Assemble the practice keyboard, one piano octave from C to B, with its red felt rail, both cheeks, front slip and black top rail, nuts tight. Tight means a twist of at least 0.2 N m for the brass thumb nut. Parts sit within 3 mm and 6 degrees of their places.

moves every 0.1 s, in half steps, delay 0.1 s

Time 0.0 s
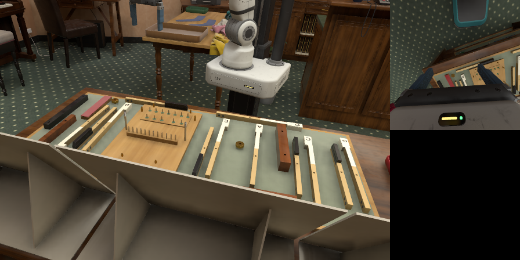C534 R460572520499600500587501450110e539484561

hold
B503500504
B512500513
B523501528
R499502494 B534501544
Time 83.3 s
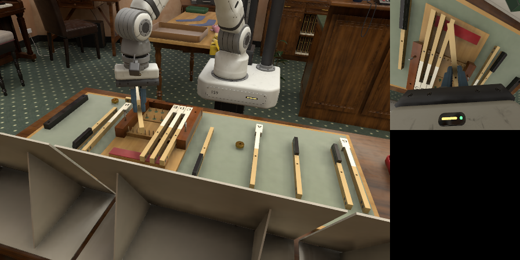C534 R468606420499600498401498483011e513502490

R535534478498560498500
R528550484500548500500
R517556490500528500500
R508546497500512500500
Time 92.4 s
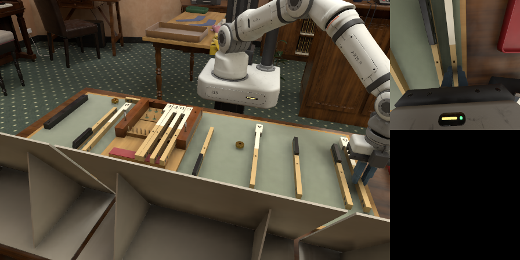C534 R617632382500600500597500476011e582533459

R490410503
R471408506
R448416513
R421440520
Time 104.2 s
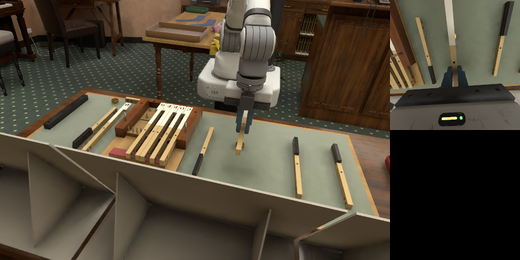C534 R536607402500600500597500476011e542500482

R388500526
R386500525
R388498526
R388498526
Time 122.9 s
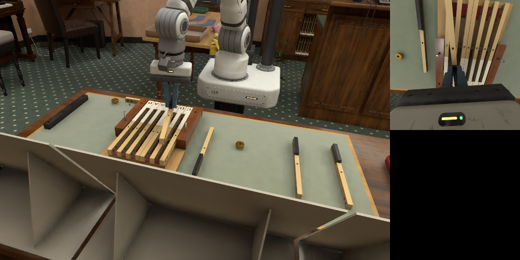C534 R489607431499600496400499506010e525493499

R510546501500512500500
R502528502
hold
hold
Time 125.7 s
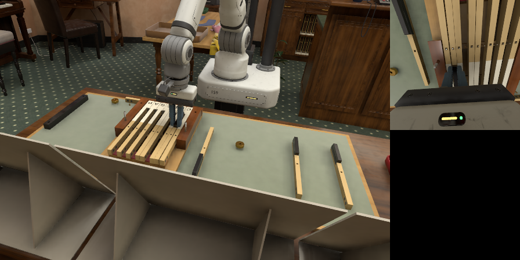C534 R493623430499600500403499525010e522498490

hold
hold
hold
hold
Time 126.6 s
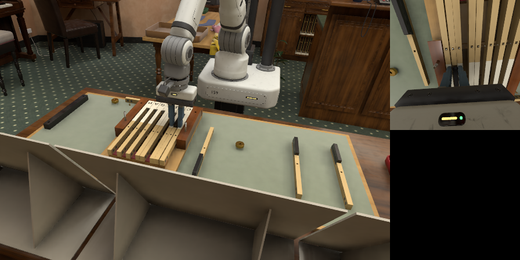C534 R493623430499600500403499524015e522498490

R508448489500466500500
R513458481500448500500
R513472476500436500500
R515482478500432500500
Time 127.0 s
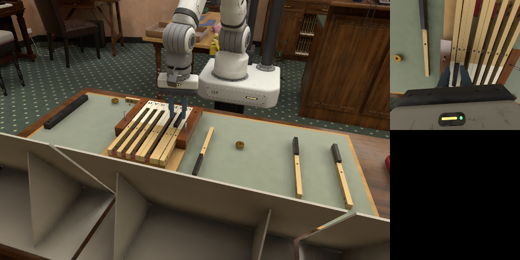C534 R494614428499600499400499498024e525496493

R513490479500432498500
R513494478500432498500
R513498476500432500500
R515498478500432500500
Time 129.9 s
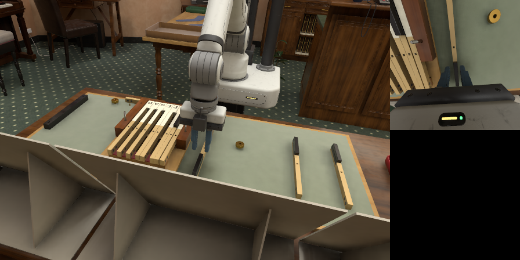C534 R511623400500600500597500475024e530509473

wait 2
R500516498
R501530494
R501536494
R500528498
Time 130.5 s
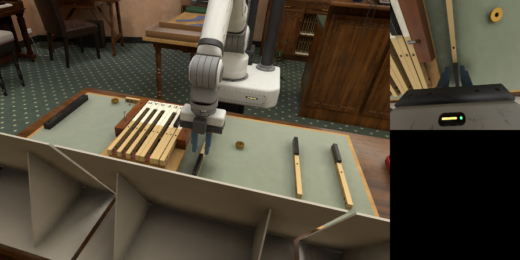C534 R511626400500600500597500475024e529510471

R500516502
R500506500
hold
R500500500500498500476
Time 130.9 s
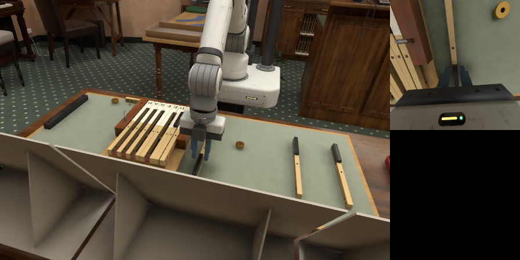C534 R511630400500600500597500475024e529512469

hold
R500500502500500500500
hold
hold
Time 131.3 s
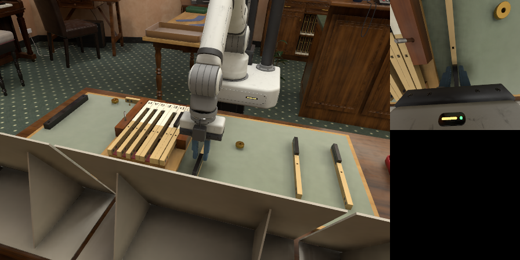C534 R511630400500600500597500476014e529512469

R500498500
hold
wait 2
R500476500
R500450502500504500500
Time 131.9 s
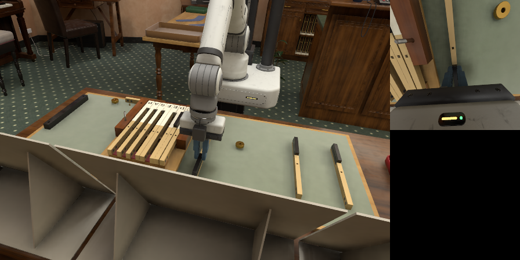C534 R511630400500600500597500475010e529512469

R495424507498520500500
R490420515500538500500
R483432520500556500500
R481450524500564500500
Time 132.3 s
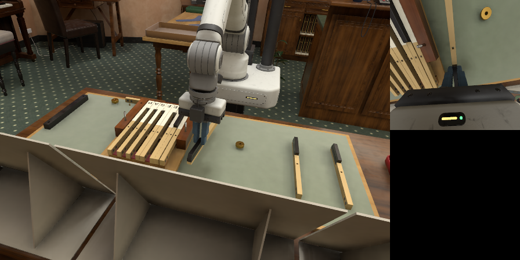C534 R511617401500600499593500463010e530506476

R480468526500570500500
R480478526500570500500
R480486526500570500500
R480488526500570500500
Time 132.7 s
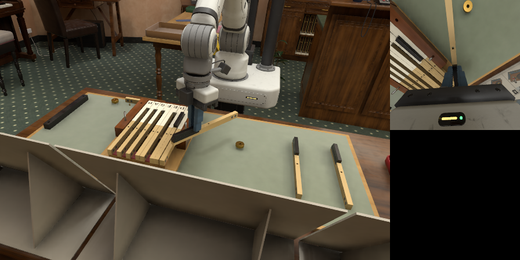C534 R506609406500600499561499421010e529501482

R480490528500570500500
R480494528500570500500
R480496526500570500500
R480498526500570500500
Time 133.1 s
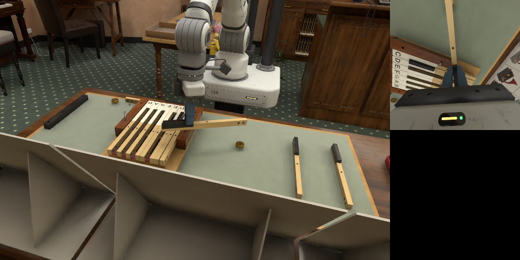C534 R502608412499600498516499401010e528499486

R480500526498570498500
R480500526498570498500
R480498526498570500500
R478498525500570500500
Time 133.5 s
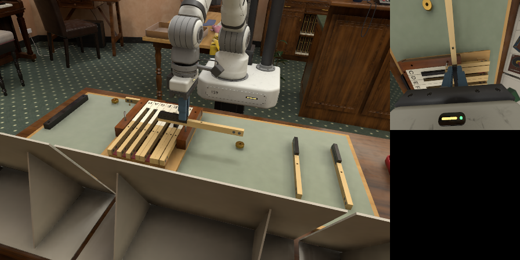C534 R498608417500600498468498405010e527497490

R480498526498570498500
R480500526498570498500
R480500526498570500500
R480500526500570500500
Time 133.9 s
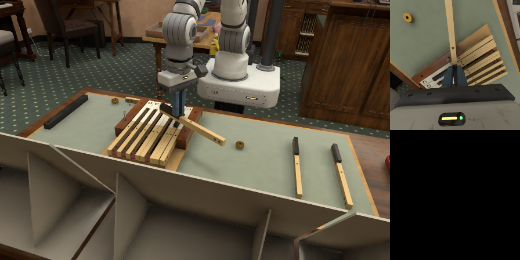C534 R494608422499600497427497432010e526495493

R480500526498570498500
R480498526498570498500
R480502528498570498500
R480506526498570498500
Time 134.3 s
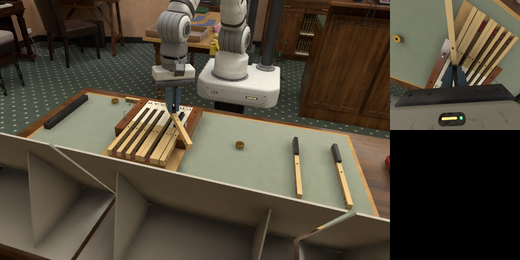C534 R490608426499600496405498469010e525494496

R481518524498568498500
R483530522500562498500
R488540517500540500500
R495542507500520500500
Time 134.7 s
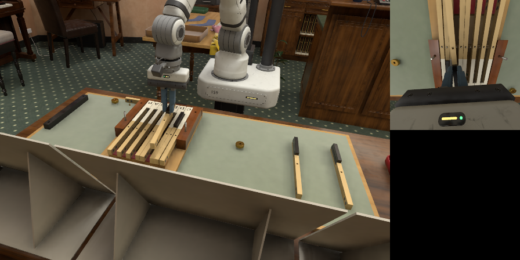C534 R486612432499600496402500520010e523494497

R500526502
R500510500
hold
hold
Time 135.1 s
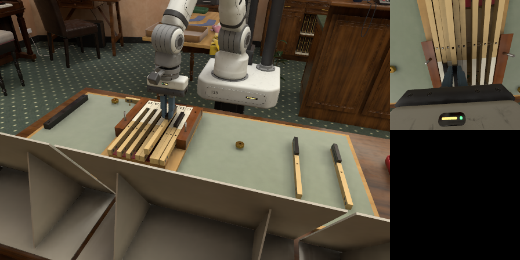C534 R486617432499600497403499524010e521496495

hold
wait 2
R500502502498500500500
R500506502
R500510502
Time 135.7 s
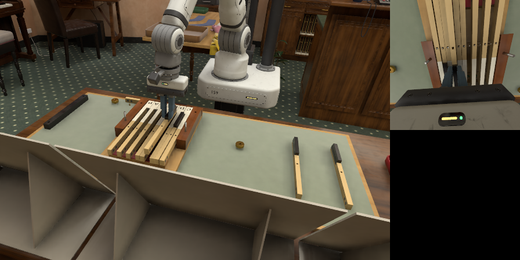C534 R486617432499600496403500524010e521496495

R502512502
R502512500
R500510500
R500510500
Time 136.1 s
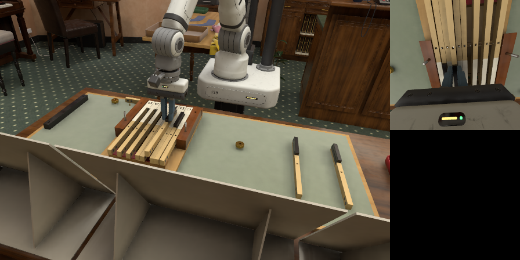C534 R486619433499600496403500524010e520497494

R500510500
R500508500502500500500
R500508500
R500508500504500499500
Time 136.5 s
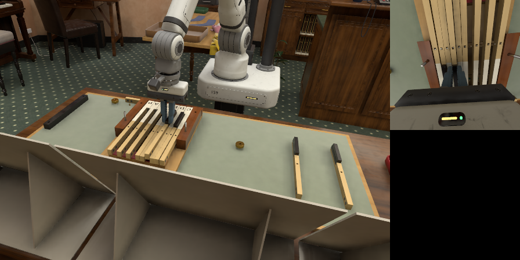C534 R486622432499600497403499524010e520497493

R500508500
R500506500
R500504500500500500500
hold
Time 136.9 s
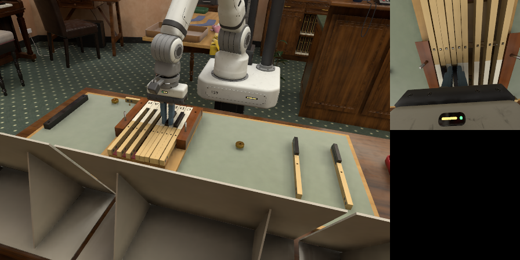C534 R486623432499600498403500524010e519499491

hold
R500502500502500500515
R500502500502500500505
hold
hold
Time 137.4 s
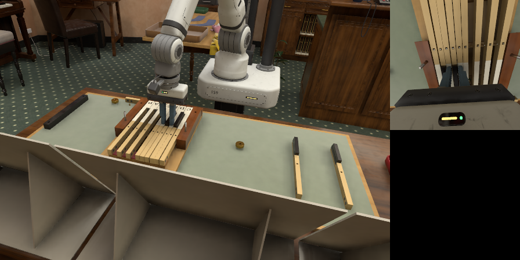C534 R486623432499600499403500524021e519499491

R500498500
hold
hold
hold
R500480502500498500500
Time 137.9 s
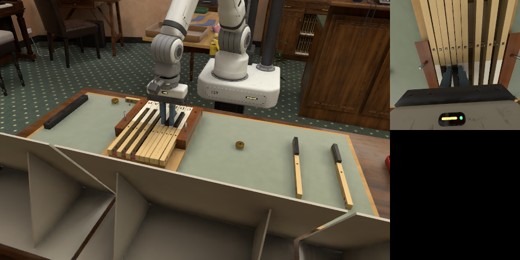C534 R486623432499600499403500524015e519499491

R499460508500492500505
R498456530500472500500
R497468552500452500500
R496482564500440500500
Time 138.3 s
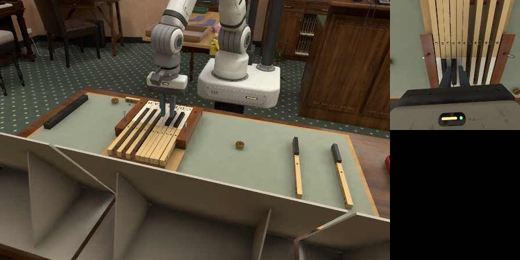C534 R486617436499600499401499512020e521496495

R496492564500436500500
R495500566502436500500
R495500566502436500500
R495500566502436500500
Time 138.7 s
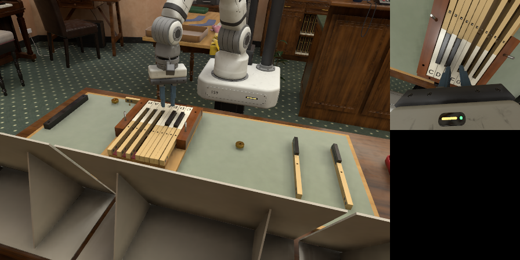C534 R485615447499600499404499474020e522492504

R495500566500436500500
R496500564500436500500
R495500566500436500500
R495498566502436500500
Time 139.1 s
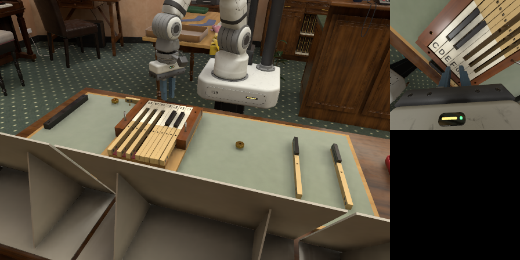C534 R484615462500600499428499430020e524489511

R495502566502436500500
R496512562502438500500
R497526554500446500500
R497536536500464500500
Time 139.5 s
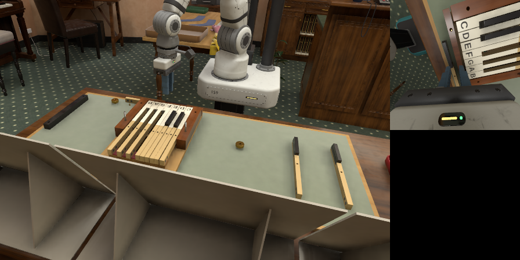C534 R483616474500600499460499409020e525487517

R498536516502482500500
R499524504
hold
hold
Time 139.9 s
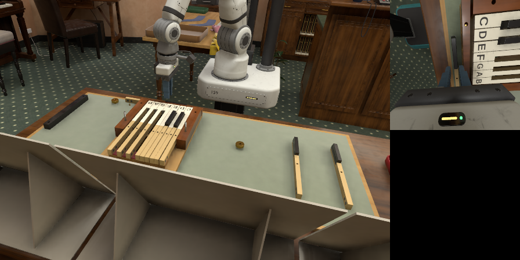C534 R482623479500600500476500403020e522488516

hold
hold
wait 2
R498510498
R499518496
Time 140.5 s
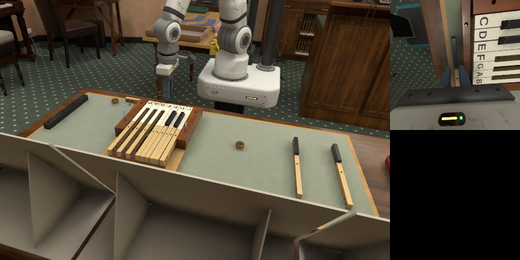C534 R482623479500600500476500403020e522488516

R499524496
R500524500
R500522502
R500520502
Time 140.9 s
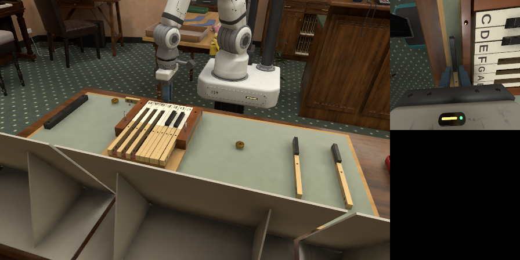C534 R482628478500600500476500403020e519490512

R500512500
hold
hold
R500500500500500500480
hold
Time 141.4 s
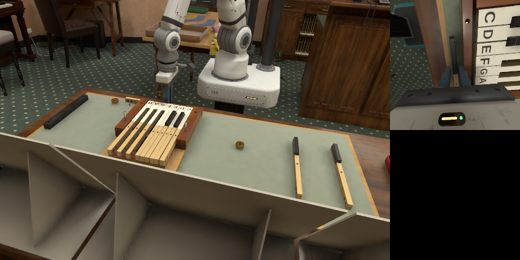C534 R482630478500600500476500403020e517491511

hold
hold
hold
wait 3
R500476500
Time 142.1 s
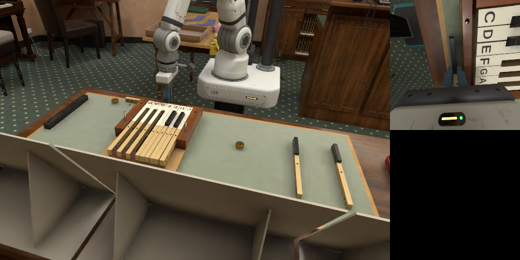C534 R482630478500600500476500403010e517491511

R500450500
R501424496498496500500
R499414490498488500500
R496414471500470500500
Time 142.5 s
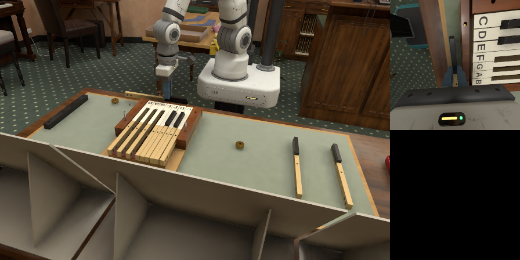C534 R482621478500600500476500403010e522488516

R492424455500452500500
R489446442500440500500
R490466436498436502500
R491484434498432502500
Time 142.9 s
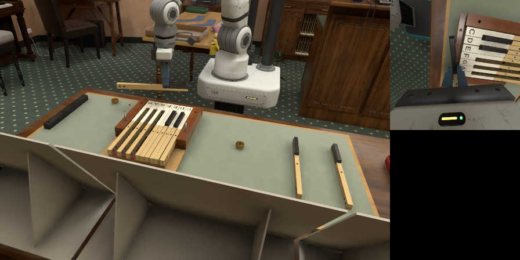C534 R481606470500600499505499400010e529485521

R491492434498432502500
R489498434498432502500
R488500436498432502500
R490500436498432502500
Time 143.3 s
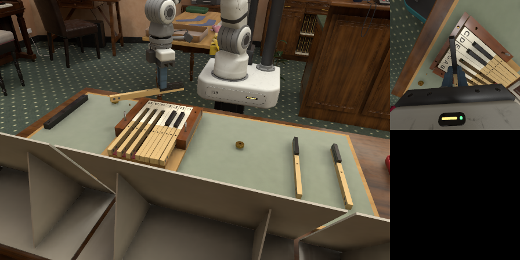C534 R479604458500600498545499411010e526487514

R490500436498432502500
R491506434497432504500
R490516436497434504500
R491536446497446504500
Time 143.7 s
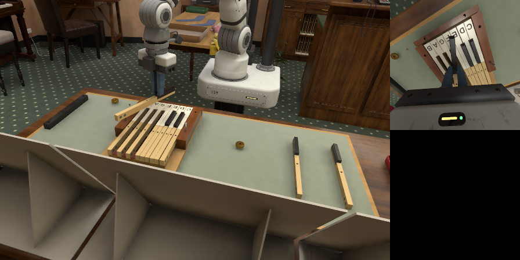C534 R477604444499600497585499447010e522491506

R493554461498458502500
R497556479498476502500
R499546492
R500526500
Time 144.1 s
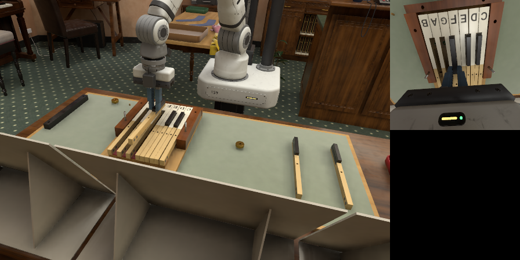C534 R476614435499600496597500475010e517496497

R500508500500500500500
hold
hold
hold
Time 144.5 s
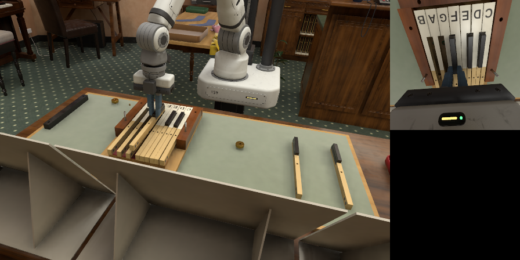C534 R476617435499600496597500476010e516497495

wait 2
R500502500
R500506502
R500510502
R500510500
R500510500
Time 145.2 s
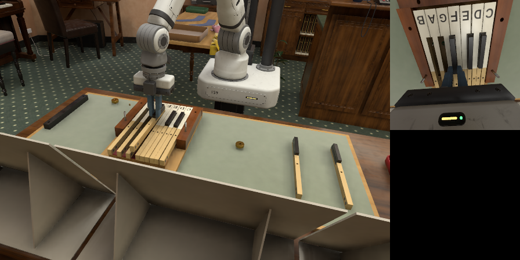C534 R476618435499600496597500476010e516498495

R500510500
R500510500
R500510500502500498500
R500508500
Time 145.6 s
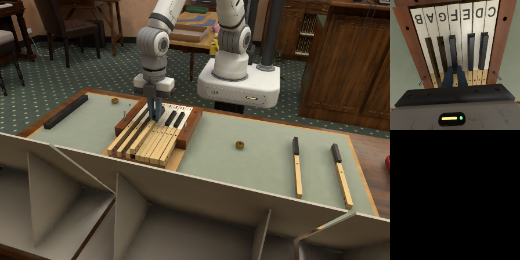C534 R476620435499600496597500476010e515498494

R500508500504500499500
R500508500
R500508498502500500500
R500506500502500500500
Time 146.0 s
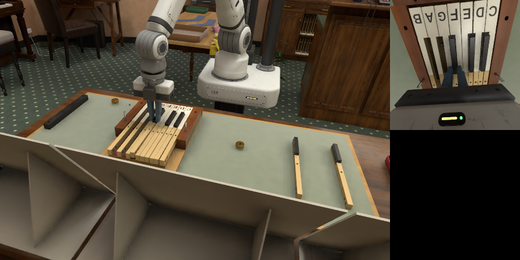C534 R476622435500600499597500476010e514500492

hold
hold
R500502500500500500515
R500502500500500500505
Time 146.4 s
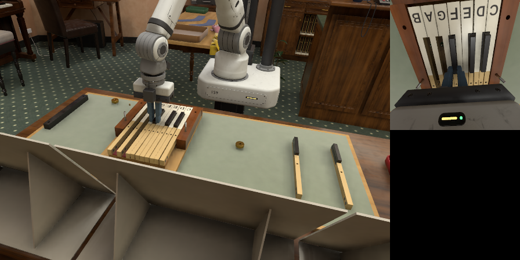C534 R476623435500600499597500476010e514500491

hold
hold
hold
hold
R502478500
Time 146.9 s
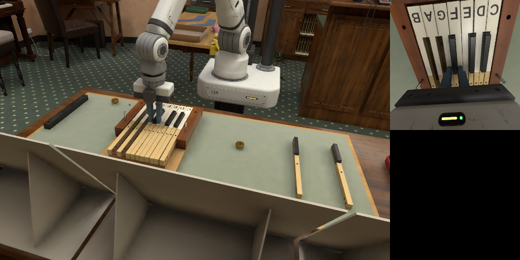C534 R476623435500600499597500476015e514500491

R510458497500500500509
R543454492
R577468484
R600484477
